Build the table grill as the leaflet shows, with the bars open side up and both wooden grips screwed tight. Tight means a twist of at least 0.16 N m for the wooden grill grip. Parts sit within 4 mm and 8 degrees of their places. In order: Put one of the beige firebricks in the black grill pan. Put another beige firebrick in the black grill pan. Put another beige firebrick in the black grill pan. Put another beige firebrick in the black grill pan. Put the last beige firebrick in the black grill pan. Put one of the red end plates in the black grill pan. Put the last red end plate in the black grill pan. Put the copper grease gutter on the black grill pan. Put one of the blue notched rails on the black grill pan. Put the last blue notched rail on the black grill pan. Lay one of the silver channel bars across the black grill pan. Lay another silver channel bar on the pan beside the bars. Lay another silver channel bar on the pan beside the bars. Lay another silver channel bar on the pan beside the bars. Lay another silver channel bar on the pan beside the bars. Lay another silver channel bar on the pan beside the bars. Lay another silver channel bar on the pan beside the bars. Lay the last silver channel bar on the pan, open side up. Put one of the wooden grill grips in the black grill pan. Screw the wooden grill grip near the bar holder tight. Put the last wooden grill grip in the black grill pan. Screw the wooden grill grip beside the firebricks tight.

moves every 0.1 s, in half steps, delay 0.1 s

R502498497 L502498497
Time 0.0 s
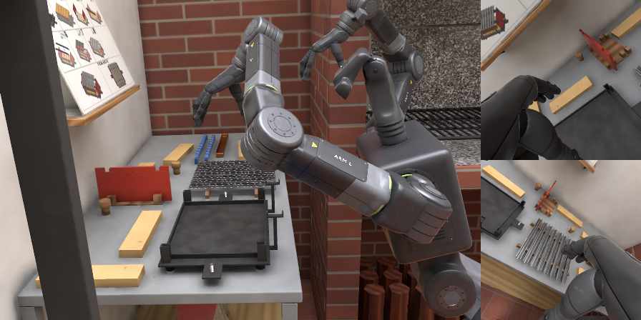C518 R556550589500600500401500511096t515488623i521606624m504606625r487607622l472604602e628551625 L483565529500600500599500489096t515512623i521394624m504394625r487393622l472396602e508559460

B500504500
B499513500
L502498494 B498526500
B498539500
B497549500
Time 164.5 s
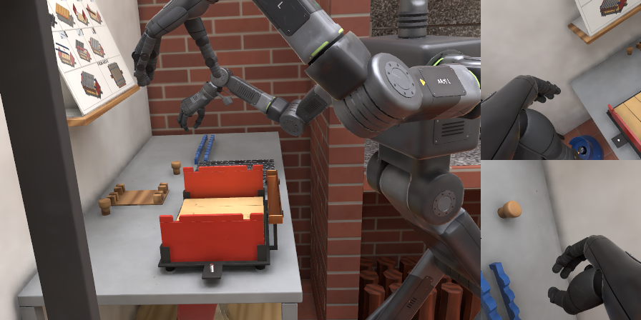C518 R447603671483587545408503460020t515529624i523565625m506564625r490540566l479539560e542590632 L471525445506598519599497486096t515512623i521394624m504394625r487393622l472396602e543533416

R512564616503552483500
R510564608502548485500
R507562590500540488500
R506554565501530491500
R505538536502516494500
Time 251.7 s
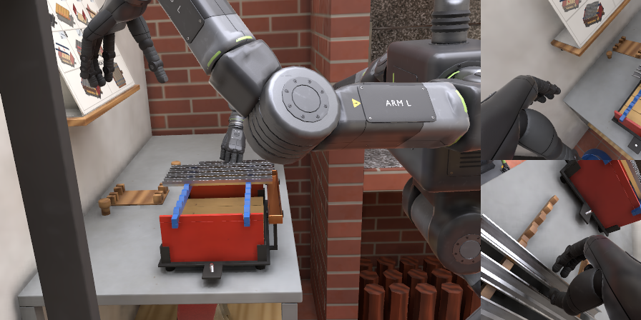C518 R486628615479597506495505400023t513528624i524566626m506566626r490541566l479540559e559572598 L451525441512598516588497453096t515512623i521394624m504394625r487393622l472396602e509533390

Rt503499501
hold
Rt504499501
Rt502498501i500494500m500494500
hold
Ri500494499m500494499
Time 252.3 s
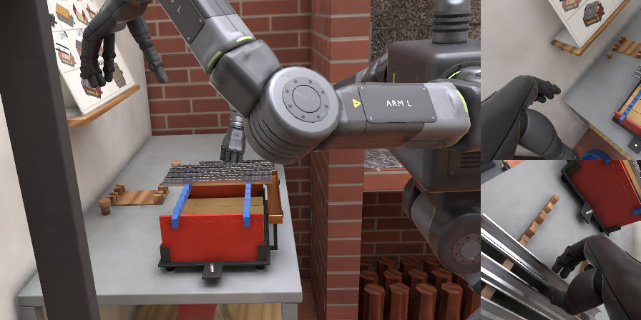C518 R486629615478597507495506400020t514528624i524563626m506563626r490541566l479540559e559572598 L451525441512598516588497453096t515512623i521394624m504394625r487393622l472396602e509533390

Ri500495499m500494499
Rt502506499i499496499m500496498r500500499
Rt503518495i498491497m500492496r500500497l500500498
Rt504529489i497486494m499488493
Rt505531488i497485494m499486493r500500497l501500497
Rr500500497
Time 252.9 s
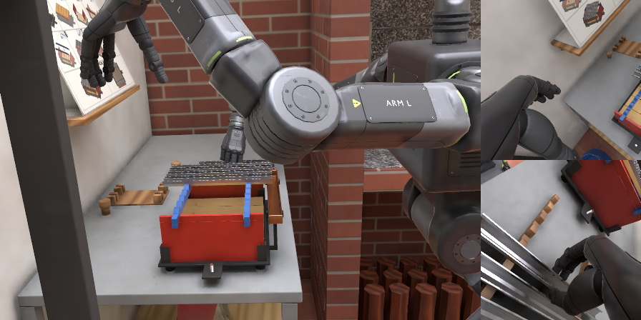C518 R486629615479597507495506400016t513529624i523560625m506560625r490541564l478540557e559573598 L451525441512598516588497453096t515512623i521394624m504394625r487393622l472396602e509533390

Rl501501498
Rr500500497l500500498
Rl500500498
Rr500501497l500500498
hold
Rr500501497l500501498
R502508497
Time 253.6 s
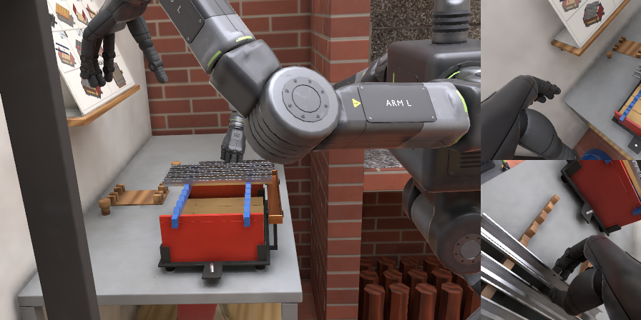C518 R486629615479597506495505400016t513529624i523560625m506560625r490541558l478540552e559573598 L451525441512598516588497453096t515512623i521394624m504394625r487393622l472396602e509533390

R502502497
R500492496r500501499l500501499
R498474492
R492450486
R479426473e496476510
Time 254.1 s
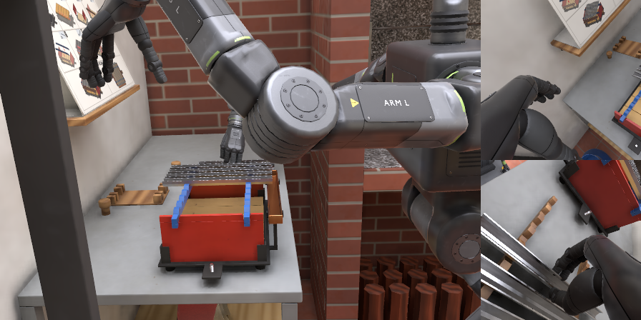C518 R485625614479598506495505400016t514529624i523560625m507560625r490542556l478542551e559572599 L450525442512598516588497453096t515512623i521394624m504394625r487393622l472396602e509533390

R468412461
R457406444
R455408429
R467420413
R485430401
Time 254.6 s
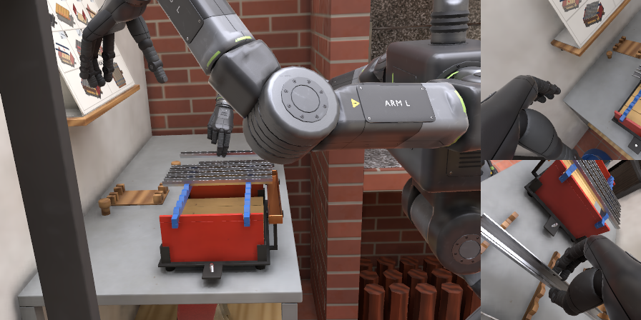C518 R477606602479598506495505400016t514529624i523560625m507560625r490542556l478542551e555567599 L451525442512598516588497453096t515512623i521394624m504394625r487393622l472396602e510533390

R507444388
R522454379
R531462373499500502500
R528462369
R521464369e493508493
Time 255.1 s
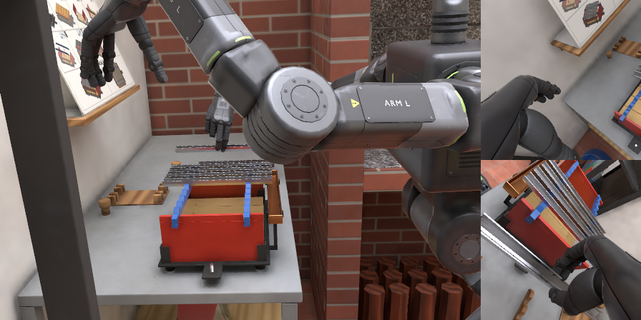C518 R480593570478597507495506400016t514529624i523560625m507560625r490542556l478542551e559570599 L451525442512598516588497453096t515512623i521394624m504394625r487393622l472396602e509533390

R514466369
R503468367
R497472366
R494478364
R492488367
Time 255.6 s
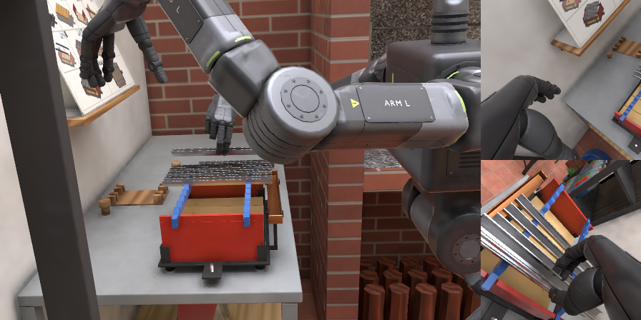C518 R481587541479598506495505400016t514529624i523560625m507560625r490542556l478542551e551572594 L451525442512598516588497453096t515512623i521394624m504394625r487393622l472396602e509533390

R491500369
R492508377t503530488r500501500
R495518400
R496522424
R498520454
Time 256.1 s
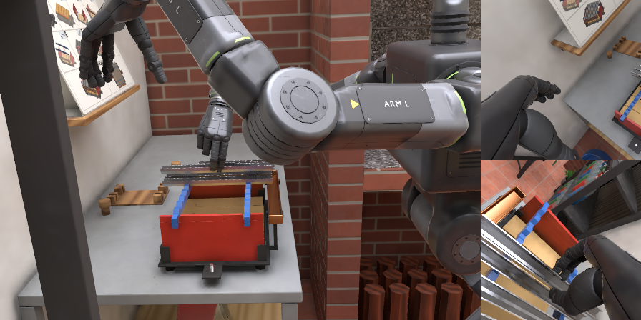C518 R478590510479598506495505400016t513529624i523560625m507560625r490543556l478542551e536577578 L451525441512598516588497453096t515512623i521394624m504394625r487393622l472396602e509533390

R501516479
hold
hold
hold
hold
R503498499502500501500
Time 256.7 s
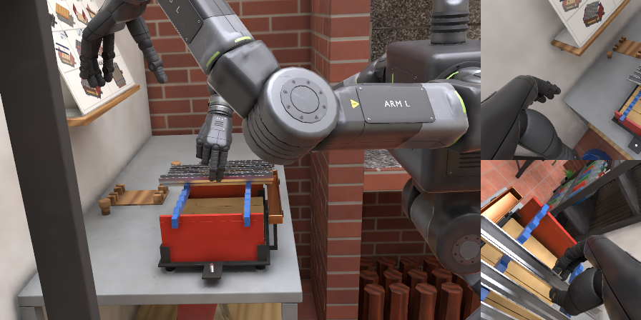C518 R478592508479598506495505400016t513529624i523560625m507560625r490543556l478542551e535579576 L451525441512598516588497453096t515512623i521394624m504394625r487393622l472396602e509533390

hold
R502500501
R502504501500502500500
R501510503
R502516501
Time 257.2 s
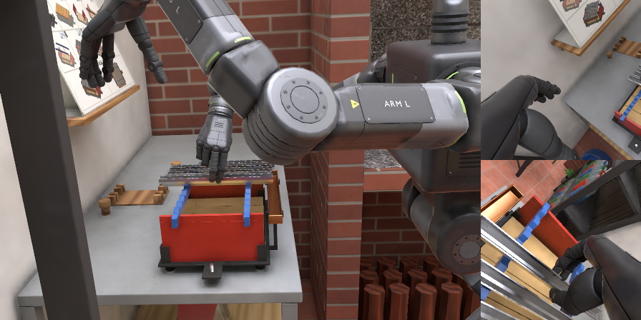C518 R478594508479597507494506400016t513529624i523560625m507560625r490543556l478542551e536579576 L451525441512598516588497453096t515512623i521394624m504394625r487393622l472396602e509533390

R502518501500502500500
R502516501
R502508501
hold
hold
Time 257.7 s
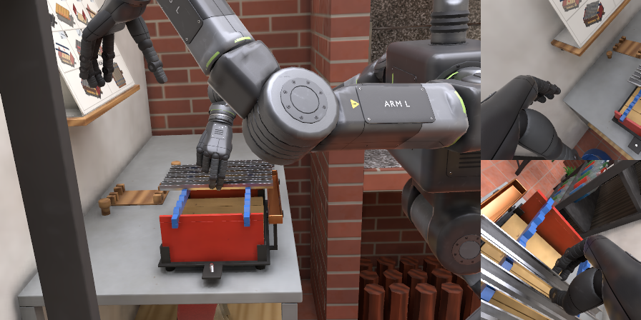C518 R478598508479597507493506400016t513529624i523560625m507560625r490543556l478542551e537581577 L451525441512598516588497453096t515512623i521394624m504394625r487393622l472396602e509533390

hold
hold
hold
R502498501
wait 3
R503498499t502516496i500492498m499493497
Rt499500500i500499500m500499500
R504496498t500499500i500501500m500501500
R502494497t500499500i499502500m500501500
R501488498t500498499i499502499m500502499
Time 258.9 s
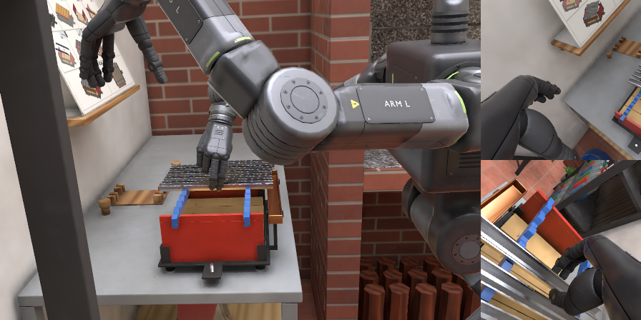C518 R478598508479597507493506400020t513527624i523562626m506562626r490543556l478542551e537581577 L451525441512598516588497453096t515512623i521394624m504394625r487393622l472396602e509533390

R503478499t500498500i499503500m500502500
R503464499t500498500i500502500m500502500
R503454499t501500500i501503500m500503500r500499502l500499501
R502454501t502502501r500500504l501498505
R503462499r500499504l500499504
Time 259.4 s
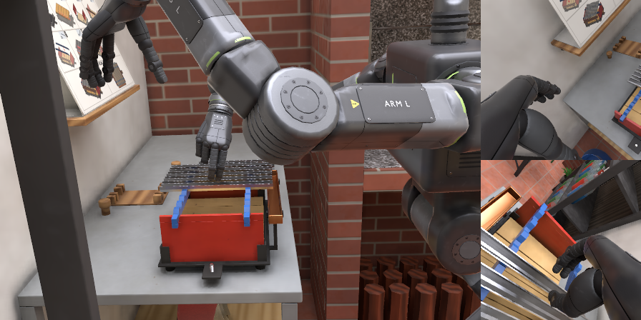C518 R478589508478597507493506400025t514526624i523566625m506566625r490542558l478541552e534577576 L451525441512598516588497453096t515512623i521394624m504394625r487393622l472396602e509533390

R503478499t501502500r500498506l501498504
Rl501498503
Rr500499504l501499503
hold
Rr500500502l500500501
Rl500500501 B500496504
